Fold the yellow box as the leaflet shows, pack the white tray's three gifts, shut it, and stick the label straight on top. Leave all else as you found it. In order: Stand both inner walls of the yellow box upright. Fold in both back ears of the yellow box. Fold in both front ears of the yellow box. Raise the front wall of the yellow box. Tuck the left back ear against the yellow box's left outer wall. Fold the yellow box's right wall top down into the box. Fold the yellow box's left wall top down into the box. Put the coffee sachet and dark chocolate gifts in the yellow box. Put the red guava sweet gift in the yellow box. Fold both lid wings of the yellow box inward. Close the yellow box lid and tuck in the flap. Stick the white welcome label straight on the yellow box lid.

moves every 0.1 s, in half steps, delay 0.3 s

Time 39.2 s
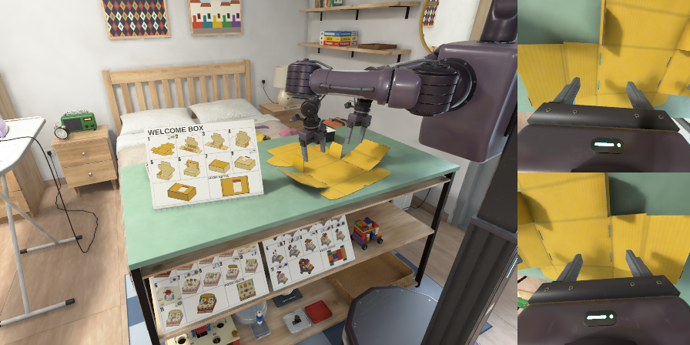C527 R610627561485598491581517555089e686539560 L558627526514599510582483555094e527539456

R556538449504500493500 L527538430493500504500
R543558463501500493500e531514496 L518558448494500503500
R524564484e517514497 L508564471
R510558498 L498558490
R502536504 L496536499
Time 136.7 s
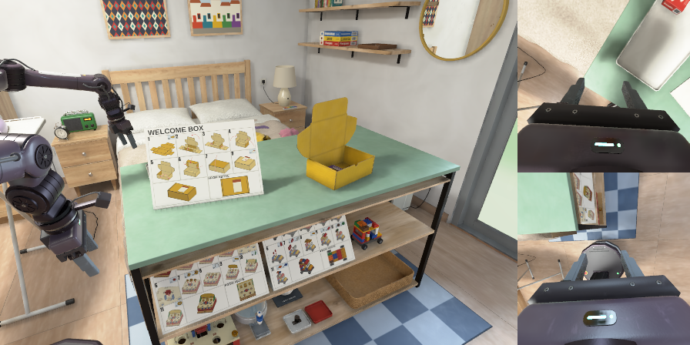C527 R406618372509597523540517410062e402533283 L354626566513598516578500438070e285538510

B506545449
B505540454
B504534460
B503529467
B502523474
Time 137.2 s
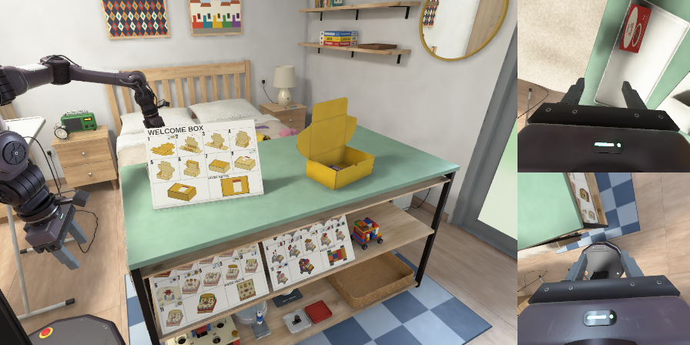C527 R395618377514597520520517404062e371533292 L387626579516598513563500422070e308538539

B502517480
B501510488
B500504495
hold
hold
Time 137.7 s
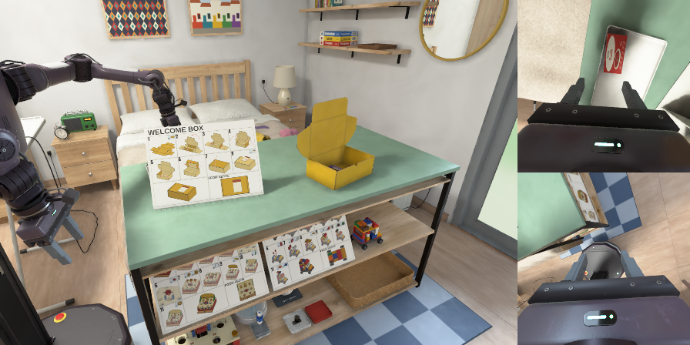C527 R390618380516597518509517402062e356533299 L404626582517598511554500416070e322538553

hold
hold
hold
hold
hold
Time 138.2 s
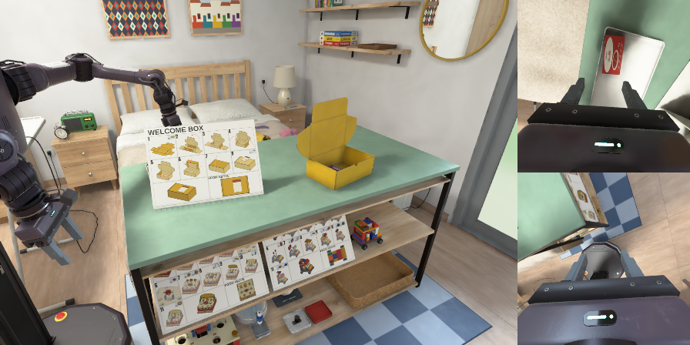C527 R390618380516597519509517402062e355533300 L404625581517598511554500416070e323538553

hold
L523518502500498500496
L548542507
L564560508501498499500
L563568509501498499500
